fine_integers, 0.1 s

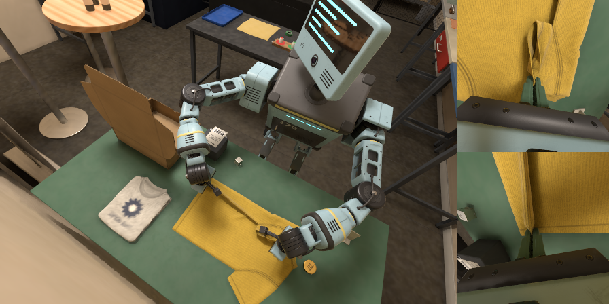R 515 -263 34, -36 0 -93, 93 -6 -35, 3. L 610 110 43, -23 0 -97, -95 23 23, 3. Base. Camera 912 -56 900, -56 -19 -81, -45 89 10
51520,-26262,3435,-20877,-19674,3845,265,60978,10968,4336,18316,-23160,-2174,347,0,0,0

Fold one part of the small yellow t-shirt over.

51716,-26226,3295,-20779,-19599,3986,0,61593,10902,3682,18102,-23236,-2259,0,12,-2,0
